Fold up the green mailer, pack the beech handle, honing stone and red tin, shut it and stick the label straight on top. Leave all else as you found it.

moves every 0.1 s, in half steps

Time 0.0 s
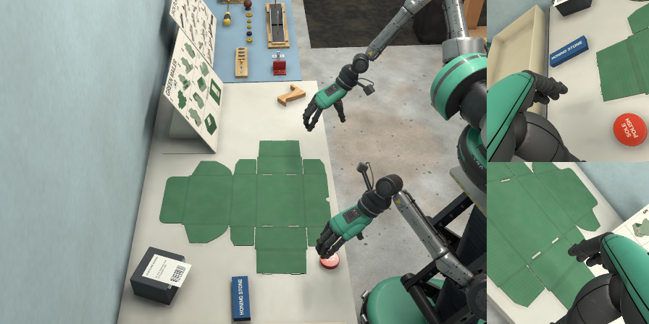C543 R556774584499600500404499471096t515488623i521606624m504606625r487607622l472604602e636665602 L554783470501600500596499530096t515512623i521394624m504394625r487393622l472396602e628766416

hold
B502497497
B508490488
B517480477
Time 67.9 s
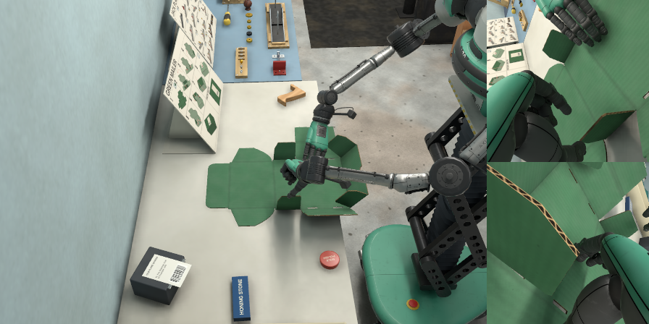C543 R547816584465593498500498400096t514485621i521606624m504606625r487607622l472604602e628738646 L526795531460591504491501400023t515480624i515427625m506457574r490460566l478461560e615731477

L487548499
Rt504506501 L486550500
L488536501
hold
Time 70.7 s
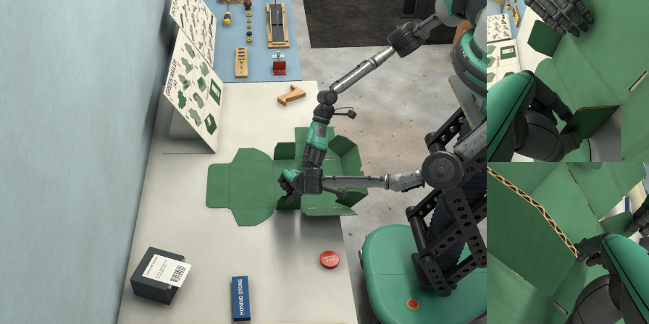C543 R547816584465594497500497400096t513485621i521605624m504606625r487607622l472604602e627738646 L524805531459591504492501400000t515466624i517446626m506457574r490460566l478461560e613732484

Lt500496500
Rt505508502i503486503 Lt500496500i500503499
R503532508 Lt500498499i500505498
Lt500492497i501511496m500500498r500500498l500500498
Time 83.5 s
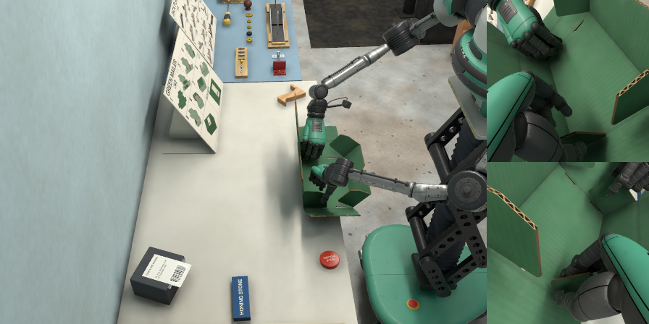C543 R550815588486599498499498400000t516538624i521550625m504551624r488550622l473549609e623736645 L552803534480598501501501400023t515481625i515428626m506457569r490459561l478460555e626735468

L506450491502506503500t500499500m500499504r500502504l500500502
L509450489501504504500t500497500
L513450487499502506500m500500502r500500502l500500502
L519452482496502508500t500499500m500500502r500499502
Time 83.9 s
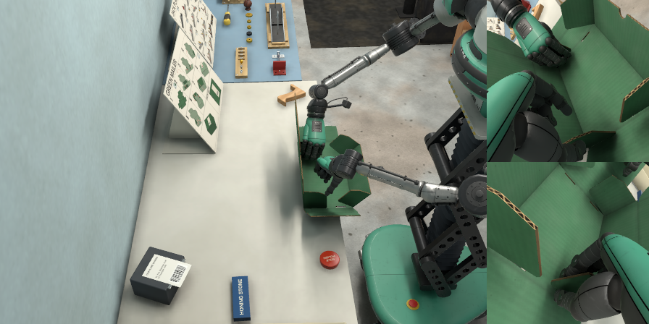C543 R550815588486599498499498400000t516538624i521550625m504551624r488550622l473549609e623736645 L554791531475597501498501400021t515478625i515428626m506456573r490461565l478460557e629731461

L525454476492502510500m500500502l500500502
L527456475489500509500
L516472485492500506500l501500501
L505490497497500502500
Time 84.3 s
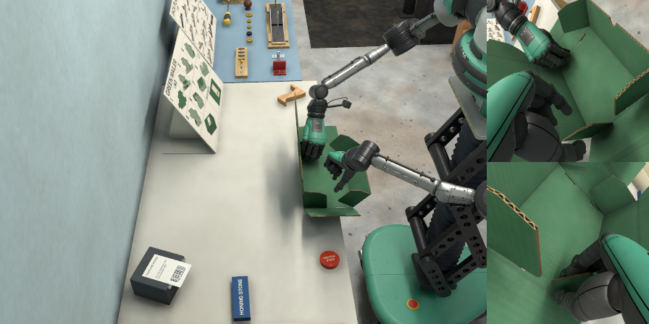C543 R550815588485599499499498400000t516538624i521550625m504551624r488550622l473549609e623736645 L559784526469595496498495400021t515478625i515428626m506457574r490460566l479460559e634726453

hold
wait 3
L495500503
hold
hold
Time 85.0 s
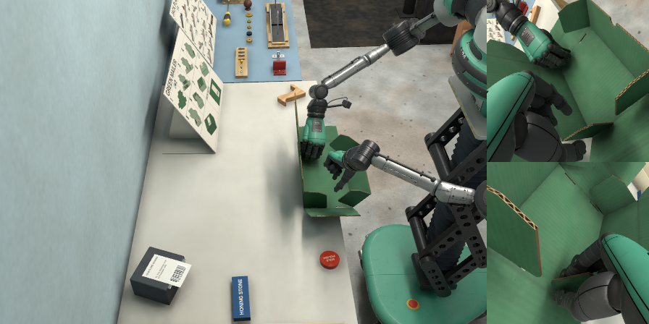C543 R550815588486599498499498400000t516538624i521550625m504551624r488550622l473549609e623736645 L559784526469595496498495400021t515478625i515428626m506457574r490460566l479460559e635726453

hold
Lt500501500i500498500m500500501
Lt500508501i501490501m499499511r500501505l500501501
Lt500520501i502479501m498490532r499499525l501504513
Lt500528499i502473499m498462546r497473550l499491538
Lt500525497i504479497m498441536r498440547l493458546
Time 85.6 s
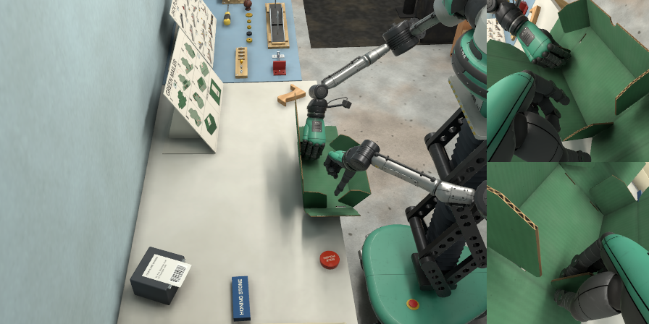C543 R550815588486599498499498400000t516538624i521550625m504551624r488550622l473549609e623736645 L559784526469595496498495400058t515498626i517406627m504444610r489457597l480464578e635726453

Li504489497m500450515r499441525l491438527
Lm500477501r500468504l495451504
Lm500492500r500486498l499474494
Lm500497500r500492499l501490496
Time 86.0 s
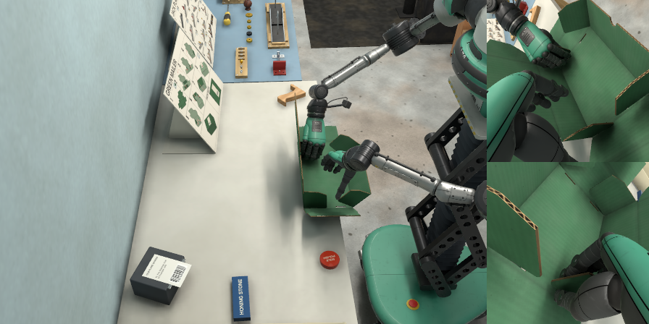C543 R550815588486599498499498400000t516538624i521550625m504551624r488550622l473549609e623736645 L559784526469595496498495400096t515512623i521399626m504396625r488399622l472400605e635726453

Ll500495498
hold
hold
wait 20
L499498503502496499500t500497501i500498499m500501500r500501500l500501501
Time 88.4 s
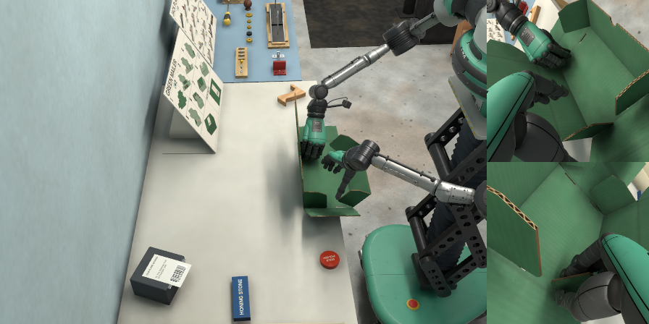C543 R550815588486599498499498400000t516538624i521550625m504551624r488550622l473549609e623736645 L559784526469595496498495400096t515512623i521399626m504394625r488393622l472397603e635726453

L508488502516480499500t500491502i500502500m500505500r500505500l500504502
L519478500532462501500e552482463
L529480497539452501500m500505500r500505500
L535486498540452502500i501497498m500505500r500505500
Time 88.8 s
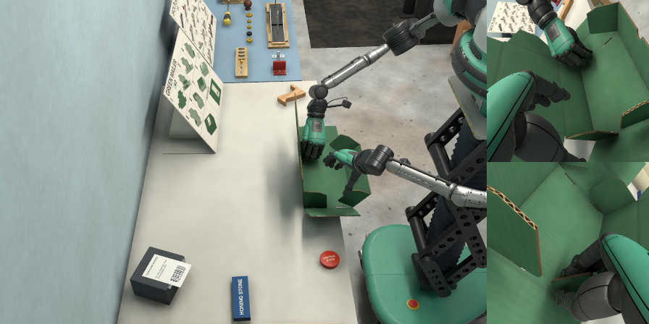C543 R550815588486599498499498400000t516538624i521550625m504551624r488550622l473549609e623736645 L563780526469595507521514403087t515504625i520405627m504399625r488399622l472401605e644723447

L538494499540452502500i501496498
L542498498543454503500t500501500i500494498m501500500l500496498
L551506497547452498500t500496500m500501500
L560514489554450491500t500499500i500493498l500499499
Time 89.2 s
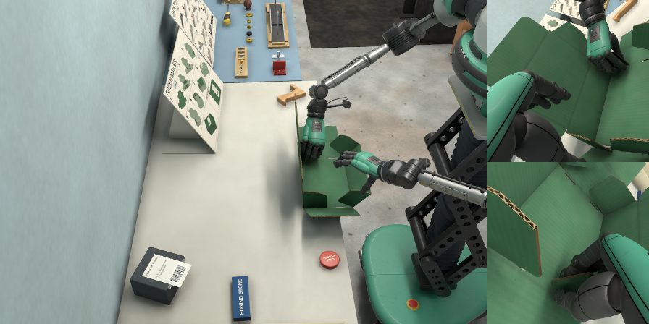C543 R550815588486599498499498400000t516538624i521550625m504551624r488550622l473549609e623736645 L573779526463590524552541425085t515503625i520404627m504402625r488402622l472398603e662722443

L571526477563446480500i501497498l500502501
L579538464569446471500l500501501
L579550460571448465500i500498499
L569558459566456466500l500501501
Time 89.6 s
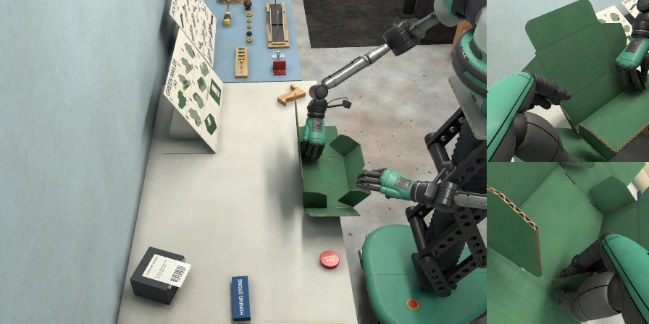C543 R550815588485599498499498400000t516538624i521550625m504551624r488550622l473549609e623736645 L589785520464578552582553476084t515503625i521405627m504403625r488402622l472399604e681718443

L548564464548468475500i500496498l500503502
L527568468526480485500t500499500i500492498
L502586477498490494500t501492501i500496499m500503500
L482602483477498501500t500501500i500498499m500499500
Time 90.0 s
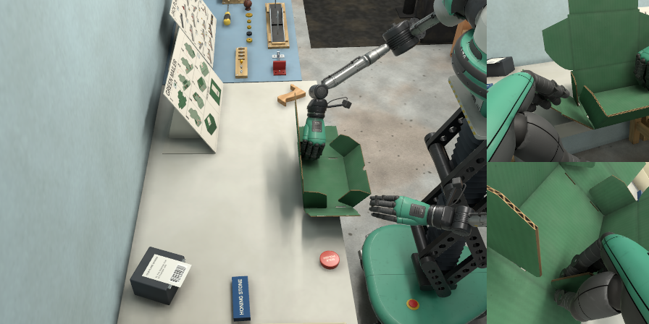C543 R550815588486599499499498400000t516538624i521550625m504551624r488550622l473549609e623736645 L596800513463570561589545502083t515500625i521400626m504404625r488402622l472403606e680720444

L469596489469500504500i500501499m500499500
L462572494472500502500i500502499
L455540501483500499500t500495500i500500501m500502500
L445512508494498499500t500500499i500501500m501500500
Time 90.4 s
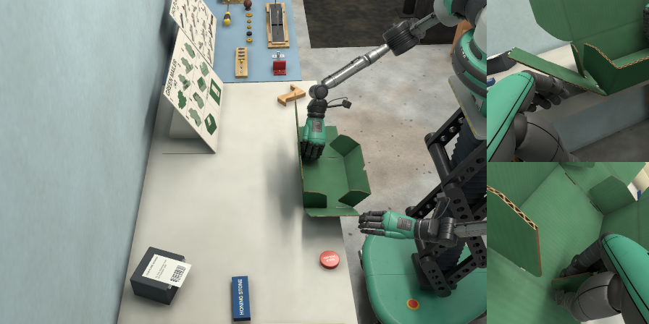C543 R550815588486599498499498400000t516538624i521550625m504551624r488550622l473549609e623736645 L589816511462579549588547493084t515502625i521402626m504404625r488402622l472403606e677731452

L435498514502496499500t500498500i500503500m500501500
L433494518504496499500t500504499i500501499m500499500
L457496514
L483498507t500502500
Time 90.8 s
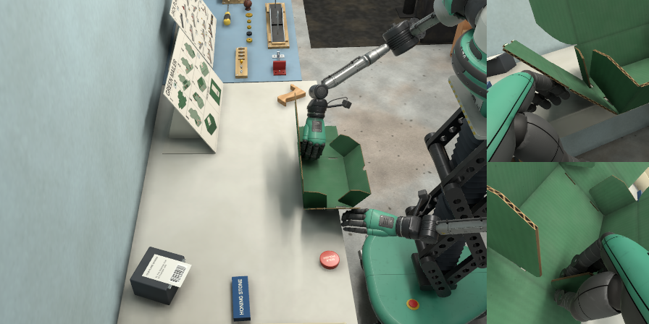C543 R550815588486599498499498400000t516538624i521550625m504551624r488550622l473549609e623736645 L577815514461578550588547496084t515503624i521404625m504404625r488402622l472403606e671736456

R510536515504500499500
hold
L497500502
L496498505501498497500
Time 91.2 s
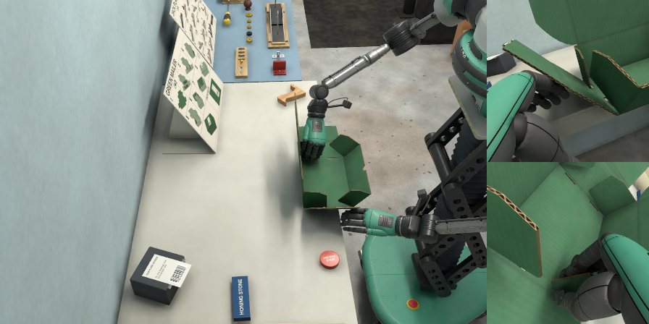C543 R550815588485599499499498400000t516538624i521550625m504551624r488550622l473549609e624736645 L577815514461578549588547496085t515503624i521403625m504403625r488402622l472403606e672736456

L492486517507488486500
L488470532516478473500
L491464537517472472500
L496470534514470478500
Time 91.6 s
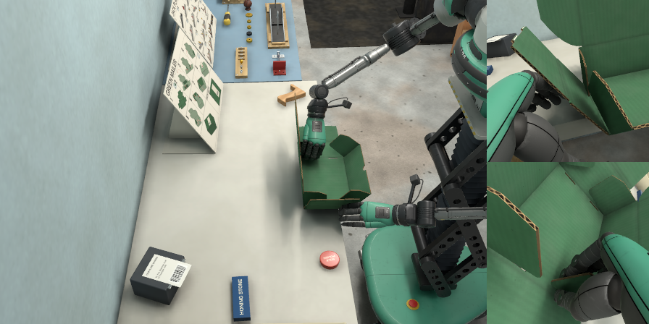C543 R550815588485599499499498400000t516538624i521550625m504551624r488550622l473549609e624736645 L576810520466578552594533512085t515503624i521403625m504403625r488402622l472403606e685744472

L502482532513466491500
L503490537513464506500i501500500
L502492535509470513500
L498490530504480514500
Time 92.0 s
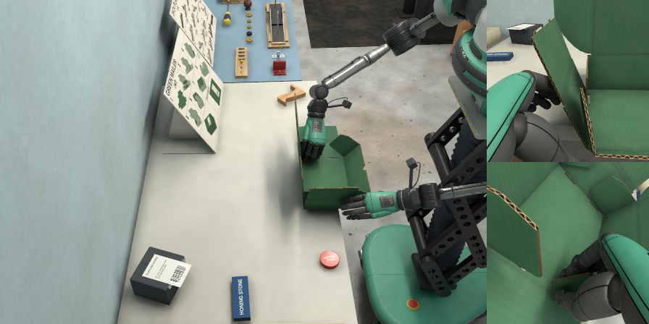C543 R550815588485599498499498400000t516538624i521550625m504551624r488550622l473549610e624736645 L577806526454573550588531537085t515503624i521403625m504403625r488402622l472403606e696747500

L490486521499492510500
L481482515496502508500
L473480510494508506500
L471480507492510506500t501500500
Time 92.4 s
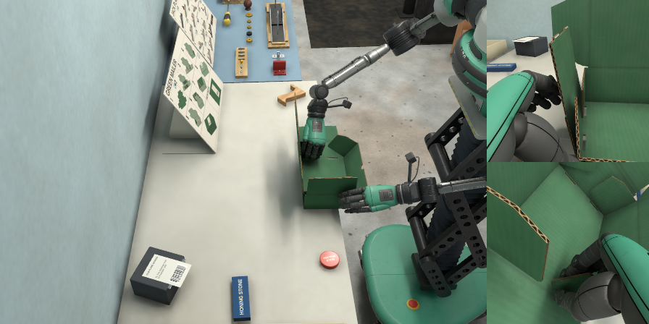C543 R550815588485599498499498400000t516538624i521550625m504551624r488550622l473549610e624736645 L574803529448571548585537537085t514503624i521403625m504403625r488402622l472403606e696747502

L471482507492510506500i501500501
L474486508492510506500t502499500
L477490508492508506500
L478492507493506507500
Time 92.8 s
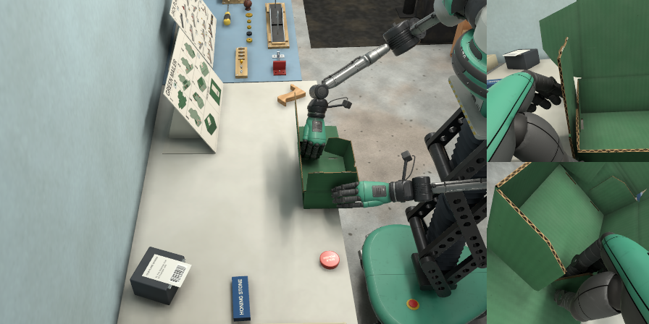C543 R550815588485599498499498400000t516538624i521550625m504551624r488550622l473549609e624736645 L569800530449572547586543529087t514506624i521404626m504403625r488402622l472403606e692749499

L483494507494504506500t502497501
Lt503496501i500499499
L495500503t503495501
Lt503495501
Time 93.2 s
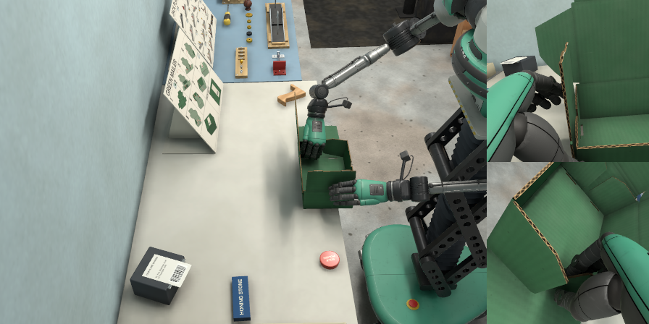C543 R550815589485599498499498400000t516538624i521550625m504551624r488550622l473549609e624736645 L567799530447571546585546526087t514506624i521403625m504403625r488402622l472403606e690749497

Lt503494501
hold
L498498504498500511500
L504492507494500530500t502495501
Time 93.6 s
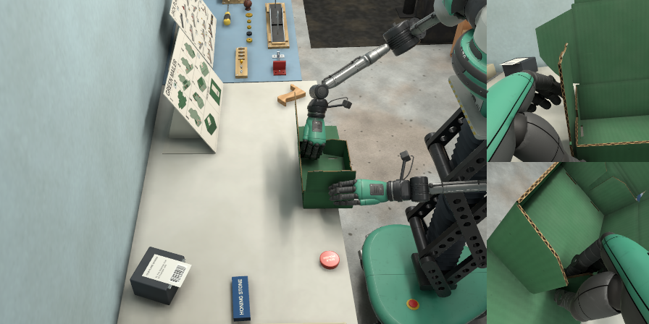C543 R550815589485599498499498400000t516538624i521550625m504551624r488550622l473549609e624736645 L567798530445570546584549526086t515504624i521403625m504403625r488402622l472403606e690749495

L509490506490502540500
L507492507488508537500
L505494511484514530500
L501494516479522523500t500496501
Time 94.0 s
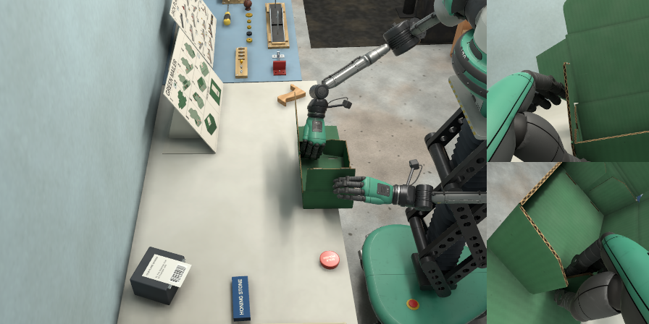C543 R550815589485599499499498400000t516538624i521550625m504551624r488550622l473549609e624736645 L569796531431558543569571517085t517503624i521403625m504403625r488402622l472403606e685748481

L498494518477526515500
L496496519475528509500i501501500
L491500523472526497500
L485504524469526482500t499496501
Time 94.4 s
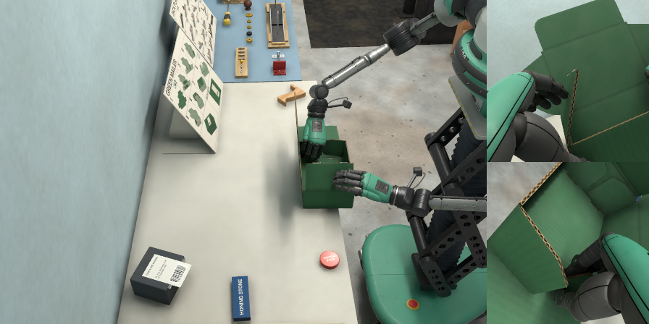C543 R550815589485599499499498400000t516538624i521550625m504551624r488549622l473549609e624736645 L570795534435561545565575491085t516503625i520403625m504403625r488402622l472403606e679746472

L482506524467522472500i502501501
L480510520467516464500
L481512518470512462500t500496500
L481514515475508462500t500499500r500502500l500501500
